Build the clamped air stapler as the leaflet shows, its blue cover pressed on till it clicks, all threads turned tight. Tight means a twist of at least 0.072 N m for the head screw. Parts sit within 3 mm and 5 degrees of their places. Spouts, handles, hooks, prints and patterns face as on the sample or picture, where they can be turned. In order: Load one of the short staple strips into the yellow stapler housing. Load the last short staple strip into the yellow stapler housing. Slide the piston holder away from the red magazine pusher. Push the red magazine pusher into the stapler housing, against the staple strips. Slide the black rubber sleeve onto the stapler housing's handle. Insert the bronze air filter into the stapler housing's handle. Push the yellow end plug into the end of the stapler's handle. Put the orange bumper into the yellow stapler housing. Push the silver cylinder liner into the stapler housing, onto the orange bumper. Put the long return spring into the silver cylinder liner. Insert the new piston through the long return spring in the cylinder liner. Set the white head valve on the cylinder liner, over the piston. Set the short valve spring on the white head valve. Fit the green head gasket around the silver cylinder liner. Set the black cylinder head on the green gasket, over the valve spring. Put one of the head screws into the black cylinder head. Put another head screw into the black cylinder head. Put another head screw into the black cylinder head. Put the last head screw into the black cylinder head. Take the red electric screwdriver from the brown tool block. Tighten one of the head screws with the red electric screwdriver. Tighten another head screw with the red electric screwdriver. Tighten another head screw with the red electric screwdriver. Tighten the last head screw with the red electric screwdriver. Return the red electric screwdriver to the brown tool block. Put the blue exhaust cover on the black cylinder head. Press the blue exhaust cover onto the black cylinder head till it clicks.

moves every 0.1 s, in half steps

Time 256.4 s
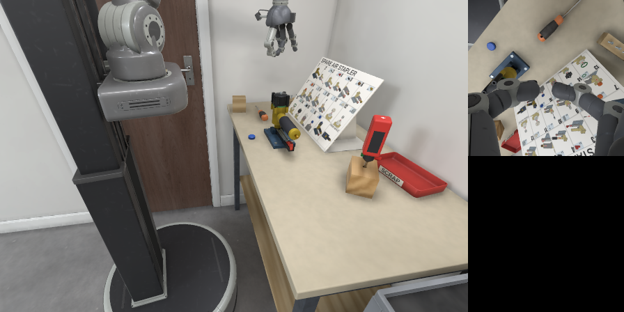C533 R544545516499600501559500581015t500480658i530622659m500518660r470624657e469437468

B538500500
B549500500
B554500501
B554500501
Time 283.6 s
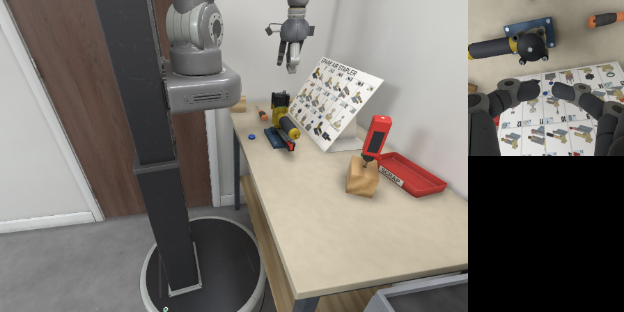C533 R554555485500600498504502600014t500480658i530622660m500517661r470625657e491420445

R510512569500464500500
R513516575499464498500
R513518577499464498500
R514520578500464500500e519524559
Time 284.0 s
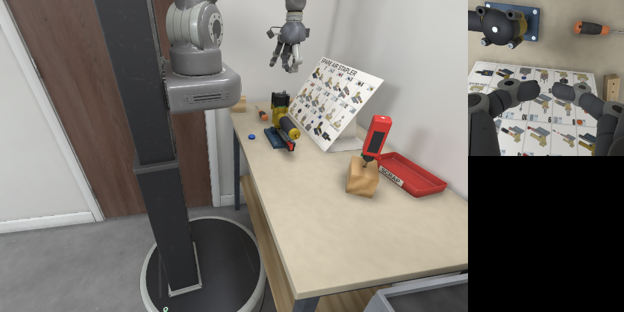C533 R556559501501600497476503597014t500480658i530622660m500517661r470625657e496424457

R515520582502464499500
R516522584501464497500
R515522582499464498500
R515524582500464500500
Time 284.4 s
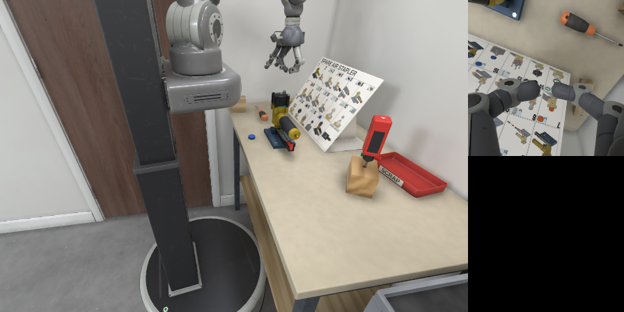C533 R560564520502600496450504586014t500480658i530622660m500517661r470625657e501431469

R518524583500464500500
R521526584500464500500
R521526584500464500500
R523528584502464499500e524550551
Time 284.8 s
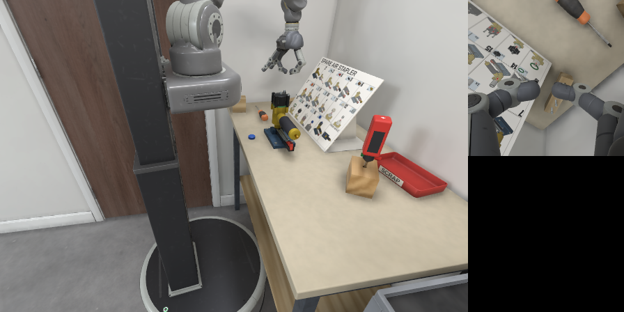C533 R564569539502600496428505569014t500480658i530622660m500517661r470625657e508441481

R524530583502464499500
R530532581500464500500
R536536580501464502500
R546542577503464501500
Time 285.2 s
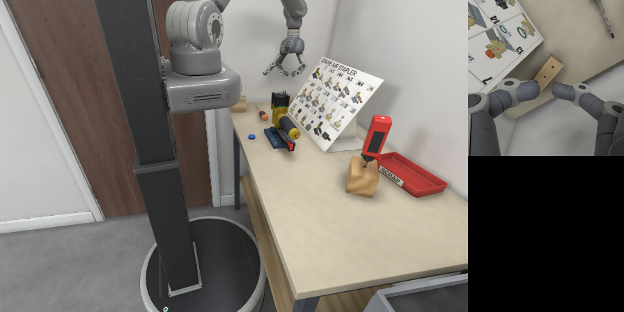C533 R571577557502600496411504546014t500480658i530622660m500517661r470625657e516455492

R553546569505464502500
R556546555505470502500
R555542541505478502500
R543530528505484502500
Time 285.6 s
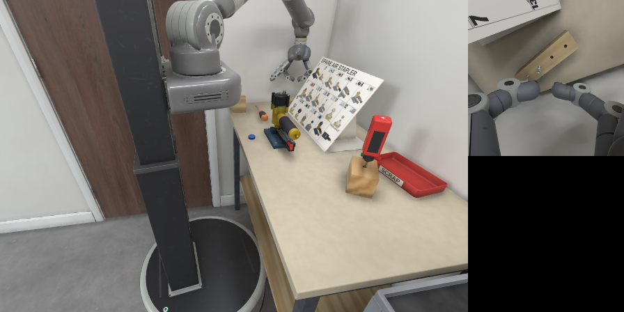C533 R583587568500600498404501527014t500480658i530622660m500517661r470625657e527474498

R530520516504490500500
R516510507
R505502502502500499500
hold
hold
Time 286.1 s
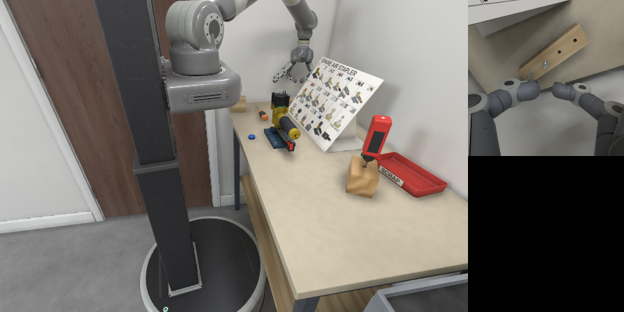C533 R585589570500600500403500524014t500480658i530622660m500517661r470625657e530480499

R499518498
R499536498
R501550497
R501550497
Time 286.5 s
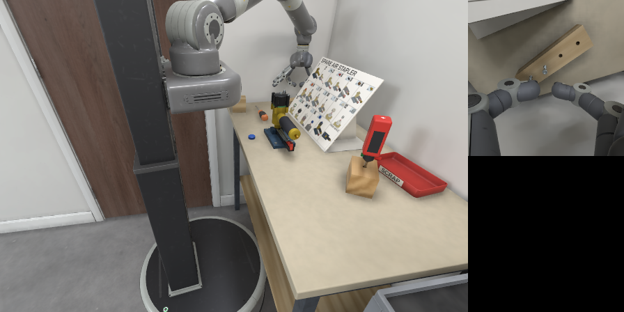C533 R586595570500600500403500524014t500480658i530622660m500517661r470625657e531483500

R499542498
R500530500
R500524500
R500520500
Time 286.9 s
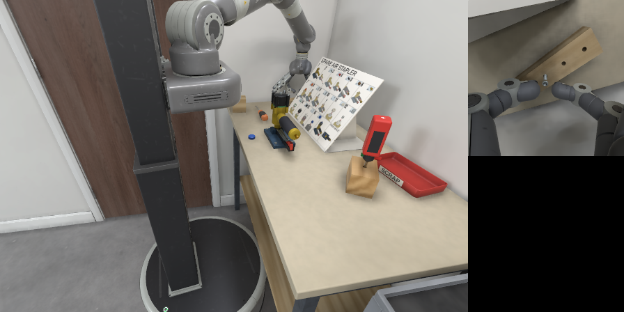C533 R586603569500600500403500524014t500480658i530622660m500517661r470625657e532488500

R498512501
hold
hold
hold
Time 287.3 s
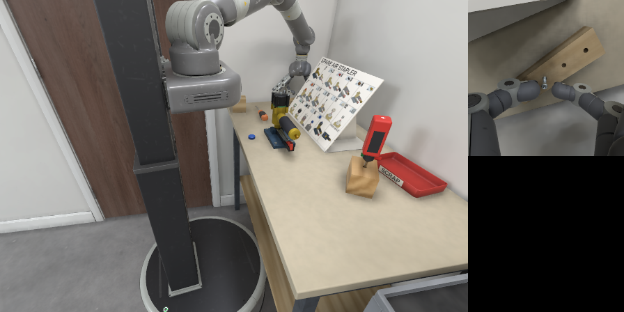C533 R585605570500600500403500524014t500480658i530622660m500517661r470625657e532489501

Rt500505500i500503497m500495500
hold
Rt500505500m500494500
Rt500504500m500494500
